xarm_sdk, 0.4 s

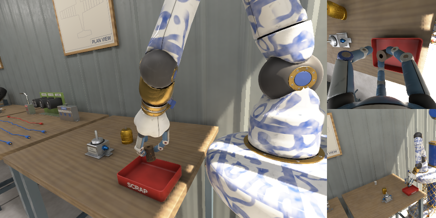R 389 102 950, 38 -27 -88, -71 52 -47, 35, tips 0 -32 147, 20 10 151, -20 10 152. Base. Camera 131 444 1171, 48 -84 -25, -87 -48 -8
arm.set_servo_cartesian([388.8, 102.4, 950.2, -151.8, 0.2, -125.8])
arm.set_gripper_position(207)
arm.move_thumb(0.0, -31.6, 146.5)
arm.move_index(19.9, 9.5, 151.1)
arm.move_middle(-19.7, 10.2, 151.6)
base.move(0.0, 0.0, 0.0)

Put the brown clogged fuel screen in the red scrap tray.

arm.set_servo_cartesian([393.0, 104.7, 916.3, -151.8, 0.2, -125.8])
arm.set_gripper_position(118)
arm.move_thumb(0.0, -31.5, 147.0)
arm.move_index(14.3, 8.2, 149.5)
arm.move_middle(-14.8, 9.3, 150.1)
